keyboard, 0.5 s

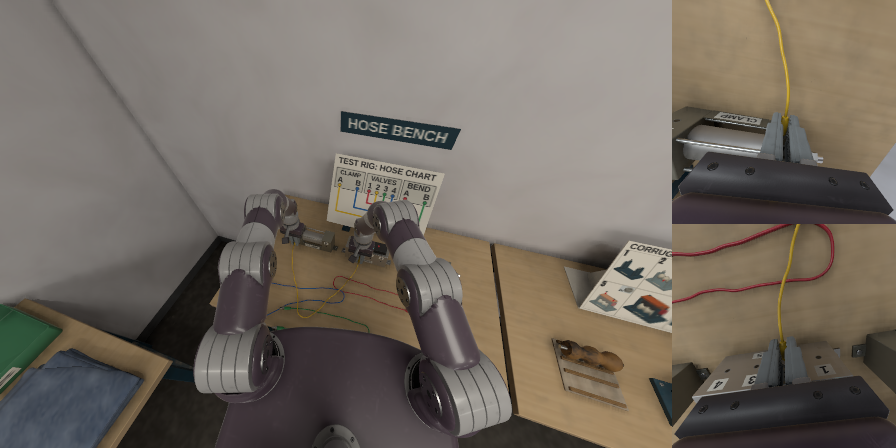R 101 847 478, -1 100 -2, -95 0 30, 10. L -183 845 569, 0 100 -1, -95 0 30, 10. Base. Camera 899, 0 78 62, 100 0 0

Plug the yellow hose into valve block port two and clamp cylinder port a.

R> z19 L> f1 z19
